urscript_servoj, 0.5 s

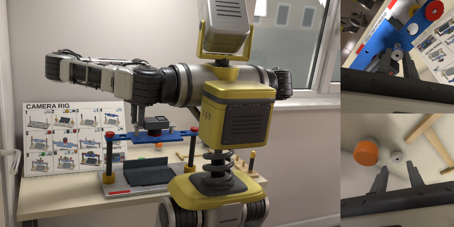R joints 70 31 -102 40 -65 50 123, 594 -283 49, 20 28 -94, -82 57 0, 40. L joints 93 51 -94 128 -89 87 17, 336 161 261, 0 -1 -100, 87 49 -1, 25. Torso joints 478. Base. Camera -772 477 668, 88 -36 -30, -35 -93 8
servoj([1.2175, 0.5446, -1.7789, 0.6906, -1.1334, 0.8708, 2.1439]) # right
rq_move(161) # right
servoj([1.6254, 0.8843, -1.6418, 2.2344, -1.5550, 1.5176, 0.2916]) # left
rq_move(198) # left
set_torso([0.478])
set_base([0.000, 0.000, 0.0000])

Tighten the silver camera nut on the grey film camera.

servoj([1.2284, 0.5550, -1.7836, 0.7107, -1.1380, 0.8726, 2.1567]) # right
servoj([1.6644, 0.8832, -1.6687, 2.2326, -1.5303, 1.5057, -0.5962]) # left
rq_move(222) # left
set_torso([0.474])
set_base([0.000, 0.000, 0.0002])
